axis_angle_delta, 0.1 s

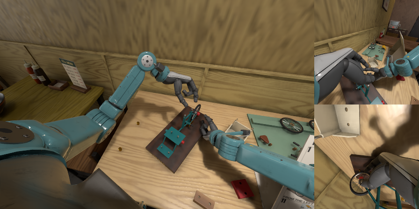R 599 75 72, 77 64 -1, -4 4 -100, 13, tips 15 27 124, 16 67 125, 6 43 73. L 516 143 228, -30 -67 -68, -91 42 0, 19, tips 14 -24 124, 15 -71 125, 6 -44 74. Base. Head 34 46. Camera 144 45 581, 58 39 -71, 56 -83 0

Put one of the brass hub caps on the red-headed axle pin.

right position: -0.5 -0.8 0.1; rotation: 0.89 -0.20 0.40 0.1; gripper: 1.4; thumb: 0.0 0.0 0.0; index: 0.0 0.0 0.0; middle: 0.0 0.1 0.1
left position: 0.0 0.0 0.0; gripper: 1.8; thumb: 0.0 0.0 0.0; index: 0.0 0.0 0.0; middle: 0.0 0.0 0.0
